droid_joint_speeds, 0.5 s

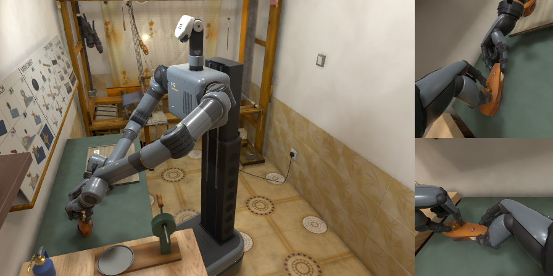R joints 22 27 -48 81 17 -25 92, 625 -30 32, 13 76 -64, 95 -27 -14, 12, tips 16 24 124, 25 61 124, 6 45 63, -14 43 56. L joints 72 39 -97 75 105 -20 -23, 644 54 52, 4 -3 -100, -49 87 -4, 5, tips 21 -32 123, 25 -62 124, 6 -45 64, -13 -42 57. Torso joints 708. Base. Camera 770 1007 872, -55 -69 -47, -79 61 2

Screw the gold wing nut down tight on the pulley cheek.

[0.00, 0.00, 0.00, 0.01, -0.01, -0.01, 0.00, 1.00, 0.002, 0.005, -0.002, 0.000, 0.002, 0.000, 0.000, 0.000, 0.000, 0.000, 0.000, 0.000, 0.19, 0.05, -0.47, 0.21, -1.15, 0.34, 1.82, 0.90, 0.009, 0.046, 0.015, 0.003, -0.048, 0.017, 0.000, 0.000, 0.000, 0.000, 0.000, 0.000, -0.002, 0.000, 0.000, 0.000]
